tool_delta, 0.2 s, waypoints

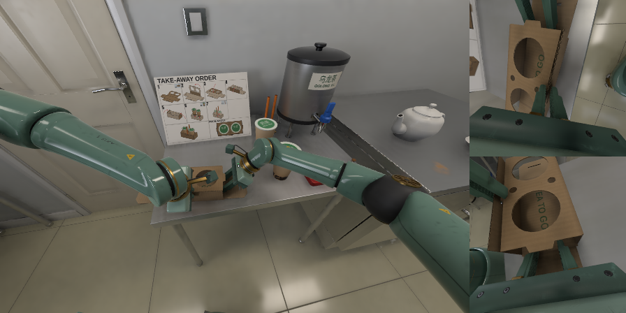R -40 472 347, -66 75 -4, -7 0 100, 37. L -139 421 274, -2 89 46, 6 46 -89, 10. Base. Camera 489, 0 69 72, 100 0 0

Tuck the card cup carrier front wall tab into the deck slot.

R496499505500499500501 L500499502499500501492 B500500500
